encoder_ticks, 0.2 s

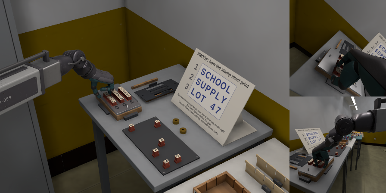R joints -31 83 67 -18 -51 33, 622 312 49, -1 2 -100, 99 10 0, 14, tips 15 25 122, 15 72 123, 6 36 86, -8 30 77, -18 31 69. Torso joints 693. Base. Camera 237 -1026 963, 32 76 -56, 91 -41 -4
1693,2997,67,1838,1472,2427,14,15,25,122,15,72,123,6,36,86,-8,30,77,-18,31,69,693,0,0,2048

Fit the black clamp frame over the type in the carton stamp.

1693,2998,66,1838,1471,2427,17,15,23,122,15,74,123,6,36,87,-8,31,78,-18,32,70,693,0,0,2048
